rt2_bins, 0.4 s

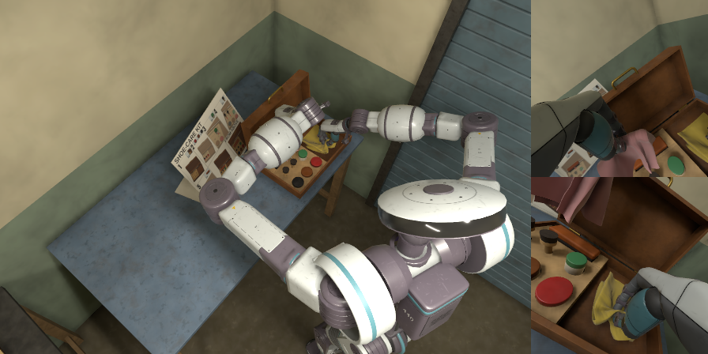R 731 -285 32, 0 1 -100, 93 37 1, 0, tips 23 52 150, 30 72 154, 6 69 152. L 735 -61 258, 0 0 -100, -96 -29 0, 0, tips 20 -46 154, 30 -64 155, 7 -63 153. Base. Camera -144 510 1608, 46 -25 -85, -48 -88 0

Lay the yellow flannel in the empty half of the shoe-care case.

0 128 128 131 129 126 129 255 128 129 128 128 127 128 128 127 128 128 128 128 128 128 128 255 128 128 128 128 128 128 128 128 128 128 128 128
